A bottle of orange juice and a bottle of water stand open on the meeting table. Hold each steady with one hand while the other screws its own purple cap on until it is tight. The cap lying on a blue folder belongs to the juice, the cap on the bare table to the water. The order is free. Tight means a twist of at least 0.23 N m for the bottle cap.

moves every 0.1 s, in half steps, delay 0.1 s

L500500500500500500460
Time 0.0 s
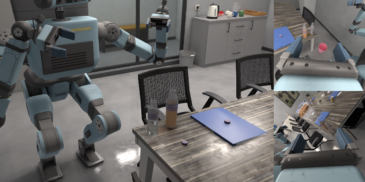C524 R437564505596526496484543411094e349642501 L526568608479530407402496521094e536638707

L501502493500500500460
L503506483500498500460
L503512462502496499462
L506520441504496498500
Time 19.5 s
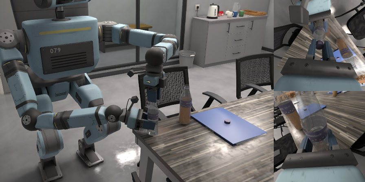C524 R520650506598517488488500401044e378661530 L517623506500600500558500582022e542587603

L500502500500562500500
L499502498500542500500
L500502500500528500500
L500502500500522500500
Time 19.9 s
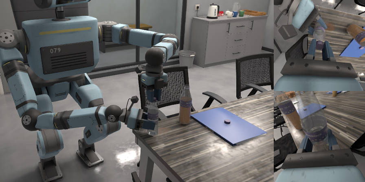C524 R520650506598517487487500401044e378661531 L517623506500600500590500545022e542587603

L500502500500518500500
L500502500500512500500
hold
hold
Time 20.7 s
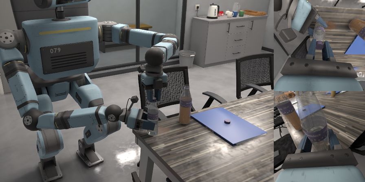C524 R520650506598517486486500401061e379662532 L517623506500600500594500534028e542587603

R500500500
hold
R496498500 L500492500
R489498501 L500482500
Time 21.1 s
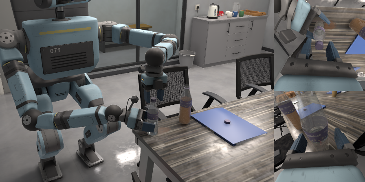C524 R520650506598517488487500401083e378661531 L517623506500600500594500533046e542587603

R477496503 L503462501500492500500
R462492505 L507442501500480500500
R448490508 L532434506500460500500
R437488507 L571444516500438500500
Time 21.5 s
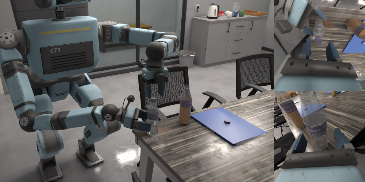C524 R515649507598517488487500401083e374664531 L518615506500600500592500540046e542583603

R433484509 L600466521501422502500
R434474511 L607486522500412500500
R444460513e458508492 L603498522502406499500
R461444515 L598500522500406500500
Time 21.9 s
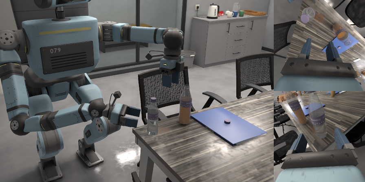C524 R500645509598517488487500401083e362669532 L537607510500600500556500583046e546579608

R479432517 L593500520500408500500
R494426519500498500500 L591500521500406500500
R502424517 L590504519499406498500
R504426516501498502500 L590508519499406498500
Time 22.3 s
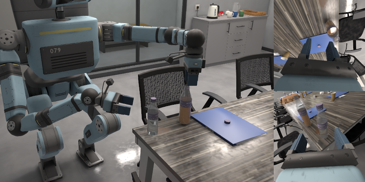C524 R494631512598517488488500401083e361668530 L558607515499600500487500599046e548579613

R505428518 L590514519500406500500
R506426517500498500500 L592524518500406500500
R513428521500496500500 L592538519502408499500
R521432523499496503500 L592552519502408499500
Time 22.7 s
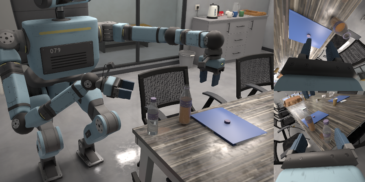C524 R495614516598518489489500401083e369664527 L578610519499600500425500566046e549580613

R533450526 L585568518499414498500
R550478528501498502500 L572580513499428498500
R561508528501496502500 L552582510499448498500
R560532521 L534576505499468498500
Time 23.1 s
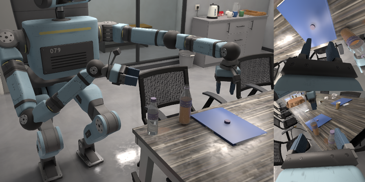C524 R503604522598520492491500400083e380658527 L597624523499600500400499508046e546585609

R554548518500496500500 L522566504502484499500
R550554515 L514552502502494499500
R550556515501498502500 L506536499
R550556515499498503500 L504522503
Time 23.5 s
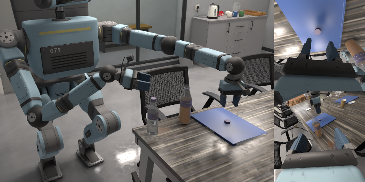C524 R516613526598520495494500400083e386657531 L603639524500600501400500491046e543590604

R549556513 L500512500
R548556511501498502500 L500506500
R547556514501496502500 L499504498
R549554513
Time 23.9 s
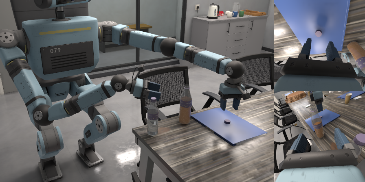C524 R527626529597522496496500400083e391657536 L603642524500600500400500491046e543592604

R546550511500498500500 L500500500
R537544511
R527534509
R518520504
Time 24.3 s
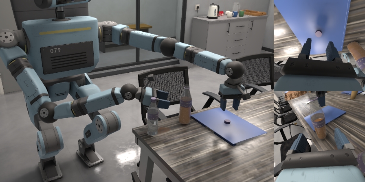C524 R537637532597522498498500400083e396656539 L603642524500600500400500491046e543592604

R510510502
hold
hold
hold
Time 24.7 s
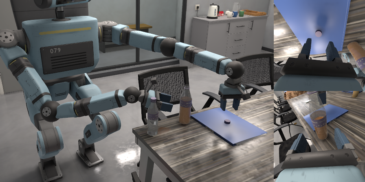C524 R539640532597522498498500400083e398655541 L603642524500600500400500492046e543592604

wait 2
R506506499 L500506500500490500491
R513512498 L500514500500476500500
R523522497 L500520500500458500500
R535530498 L500524500500438500500
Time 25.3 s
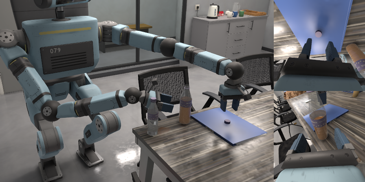C524 R541641532597522498498500400083e399654541 L603643524500600500401500483037e542593604

R546532497 L500524500500426500500
R553532498 L498524501500422500500
R553526498 L499524503500420500500
R549518500 L501526502500420500500
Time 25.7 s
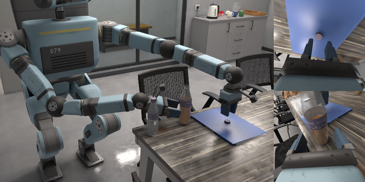C524 R550648532598522498498500400083e406648542 L603649524500600500423500436037e542595603

R535510498e534452492 L500528500500426500500
R521506496 L500530500500438500500
L500526500500464500500
R503502501 L500520500500488500500
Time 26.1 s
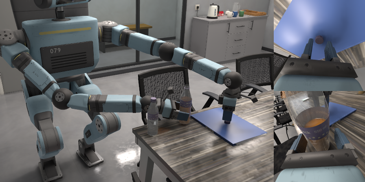C524 R558651531598522498498500400083e413638541 L603655525500600500469500405037e540598602

L500510500
hold
hold
hold
hold
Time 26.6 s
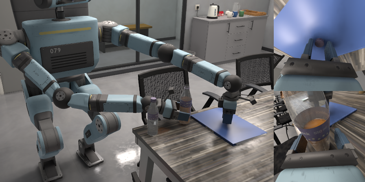C524 R559651531597522498498500400083e414638542 L603658525500600500474500403037e539599601

R500500500500500500496 L500506500
L500512500500500500463
R497500499 L500510500
R497500499500500500496
hold
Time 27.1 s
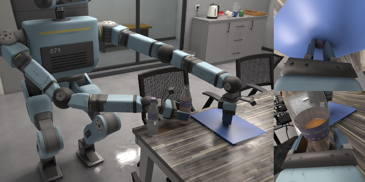C524 R558651531597522498498500400079e414638542 L603659525500600500474500403025e539600600

R500500500500500500496
hold
R500500500500500500496
hold
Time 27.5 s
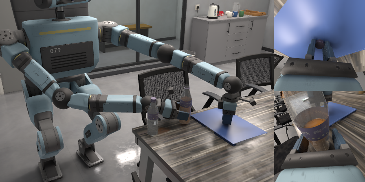C524 R558651531597522498498500400072e413638541 L603659525500600500474500403025e539600600

R500500500500500500496
hold
R500500500500500500496
L500490500
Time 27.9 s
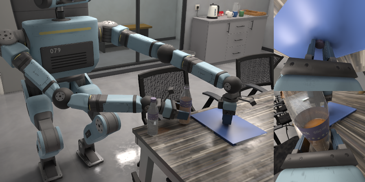C524 R558651531597522498498500400064e413638541 L603659525500600500474500403025e539600600

R500500500500500500496 L498476501
L496452502
R500500500498500501496 L489432501
L474412502
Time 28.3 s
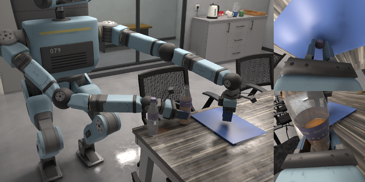C524 R558651531597522498498500400052e414638541 L602652525500600500474500403025e543596606

R500500500500500500496 L458400505
L446396509
L439400508
R500500500500500500496 L432404507
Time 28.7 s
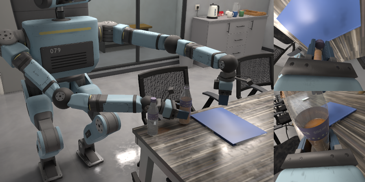C524 R558651531597522498498500400051e414638541 L594633526500600500474500403025e550590616

L427408510
R500500500500500500506 L417420513
L410436512
L411456509
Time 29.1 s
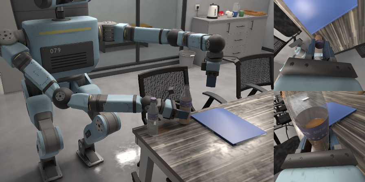C524 R558651531597522498498500400050e414638541 L578613528500600500474500403025e554583624

L418474510
L430490508
L443498506
L460504505
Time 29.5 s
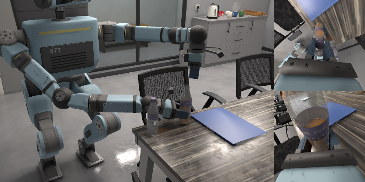C524 R558651531597522498498500400050e414638541 L561606531500600500474500403025e555582628

L477504503500502500500
L487502502
L493500499
L497500499
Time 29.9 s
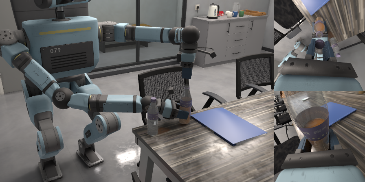C524 R558651531597522498498500400050e414638541 L554607531500600500473500404025e556583629

hold
hold
hold
hold
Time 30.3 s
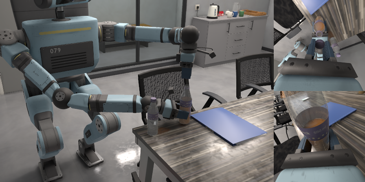C524 R558651531597522498498500400050e414638541 L554607531500600500473500404025e556583629

L500504500500488500500
L502508499500474500500
L504510498500454500500
L503512496500436500500
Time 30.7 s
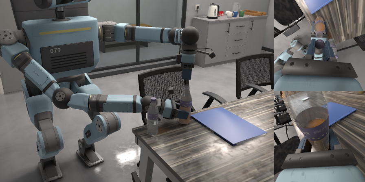C524 R558651531597522498498500400050e414638541 L554608531500600500487500401025e556583629

L501514497500424500500
L502514499500418500500
L502514499500420500500
L502516499500428500500
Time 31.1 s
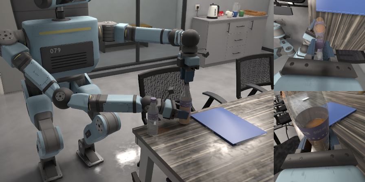C524 R558651531597522498498500400050e414638541 L555611531500600500544500410025e556585629

L500514500500450500500
L500510500500476500500
L500506500500490500500
hold
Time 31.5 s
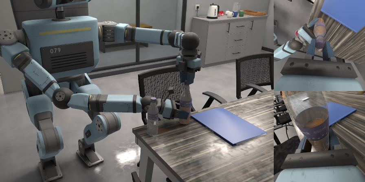C524 R558651531597522498498500400050e414638541 L555613531500600500570500428025e556587629

hold
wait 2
L500504500
L500506500
L500508500
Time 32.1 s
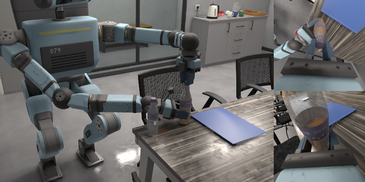C524 R558651531597522498498500400050e414638541 L555614531500600500570500429025e556587629

L500510500
L500510500
L500510500
hold
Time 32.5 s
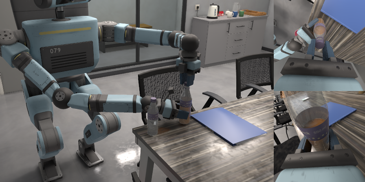C524 R558651531597522498498500400050e414638541 L555615531500600500570500429025e556588629

hold
L503506501
L503504501
L504502503
L504502503
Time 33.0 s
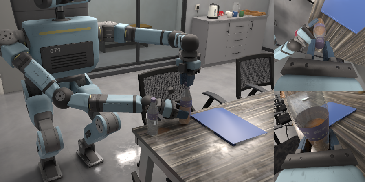C524 R558651531597523498498500400050e414638542 L555615531500600500570500429025e556588629

L503502501
hold
L502502499
L499504498
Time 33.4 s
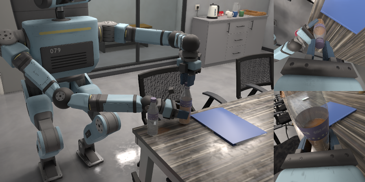C524 R558651531597523498498500400050e414638542 L555615531500600500570500429025e556588629

hold
hold
hold
L500504500
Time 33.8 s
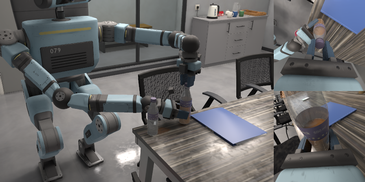C524 R558651531597522498498500400050e414638541 L555616531500600500570500429025e556588629

L500508500
L500506500500506500500
L500504500500514500500
L500504500498530501500
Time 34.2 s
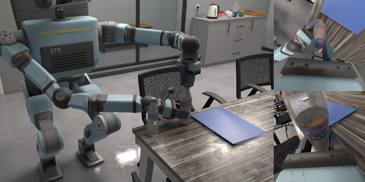C524 R558651531597522498498500400050e414638542 L555617531500600500569500428025e556588629

L499504503498548501500
L499504503500572500500
R500500500 L499504503500592500500
L499504503501600502500
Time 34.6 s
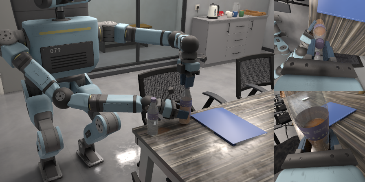C524 R558651531597522498498499400050e414638542 L555617531501600500539500408025e556588630

L501504502501604502500
L501504502501604502500e502490504
L502504504501604502500
L502504504501604502500
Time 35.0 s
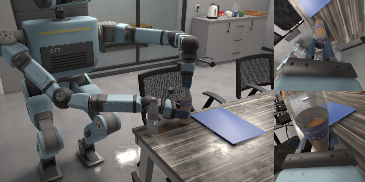C524 R558651531597523498498500400050e414638542 L555617532500600500464500407025e556587630

L503504501501604502500
L503504501502604499500
L504504503502604499500
L504504503502604499500
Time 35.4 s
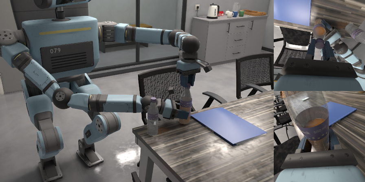C524 R558651531597522498498501400050e414638542 L555617532500600499408500460025e556586631

L504504500502602499500
L504504498502602499500
L504504498501604497500
L504504498499604498500
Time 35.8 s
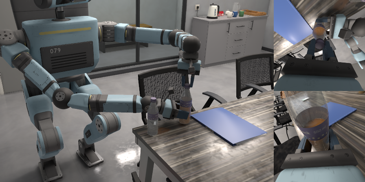C524 R558651531598522498498501400050e414638542 L556617532499600500411499545025e556586631

L504504498499604498500
L503504496501604497500
L502504495501602497500
L500504496499602498500
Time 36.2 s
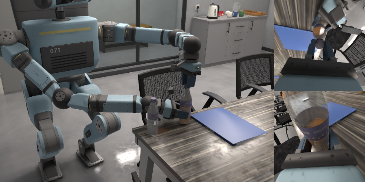C524 R558651531598522498498500400050e414638542 L557617532499600501460499592025e556586630

L500504496497604499500
L500504496497604499500
L498502496497600499500e501494502
L498502496497584499500
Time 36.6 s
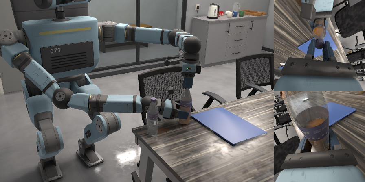C524 R558651531598522498498500400050e414638542 L557617531499600501536499593025e556586630

L498502496497564499500
L498502496498542501500
L499502498498528501500
L497502499498520501500
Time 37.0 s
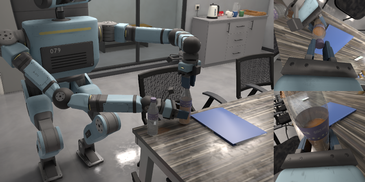C524 R558651531597522497497499400050e414638542 L556617531500600501576499565025e556585629

L498502501498518501500
hold
R499500503503496501506
hold
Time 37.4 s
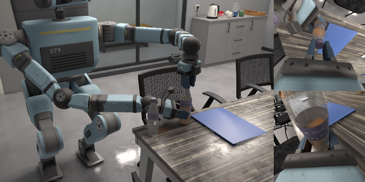C524 R558651531597522496496499400050e414639543 L556617531501600501582499557025e556585629

hold
hold
hold
hold
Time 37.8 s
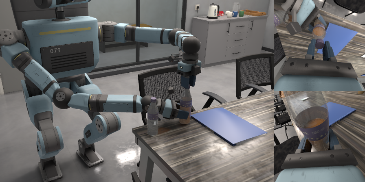C524 R558651531597523497497499400050e414638542 L556617531501600501582499557025e556585629

L499502498499512503500
L499502498499518503500
L497502499498518501500
R499500503500498500506 L498502501498516501500
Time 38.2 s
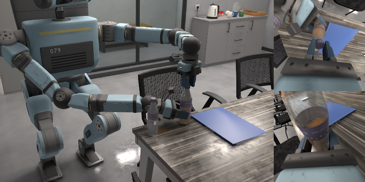C524 R558651531597523497497500400050e414638542 L556617530501600501586499551025e556585629

hold
R501500502502498499506
hold
hold
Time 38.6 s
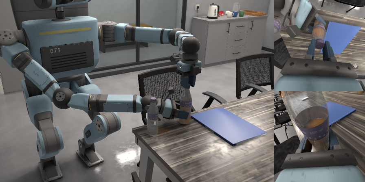C524 R558651531597523497497499400049e414638542 L556617531502600501589498546025e556585629

R501500502502498499506 L499502498497502504500
hold
L500502500499502503500
hold
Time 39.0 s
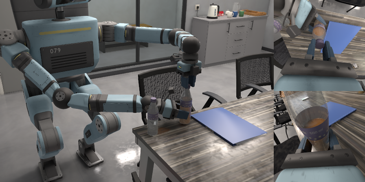C524 R558651531597523498498500400049e414638542 L556617530501600500589499546025e556585629

hold
R499500503502500499504 L497502499
hold
hold
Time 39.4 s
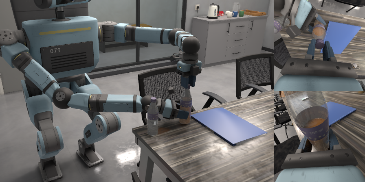C524 R558651531597523497497500400048e414639542 L556617531501600501589498545025e556585629

hold
L500502500497510504500
L499502498497516504500
L499502498499518503500
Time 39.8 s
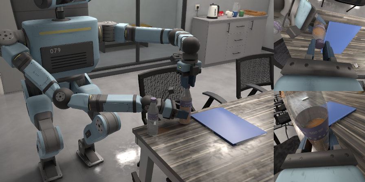C524 R558651531597523497497500400048e414639543 L556617531501600501591499542025e556585629

L497502499499516503500
L498502501499512503500
hold
hold
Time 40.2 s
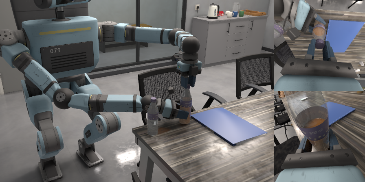C524 R558651531597523496496500400048e414639543 L556617530501600500593499536025e556585629

R499500503502494499534 L500502500499504503521
hold
hold
R499498503
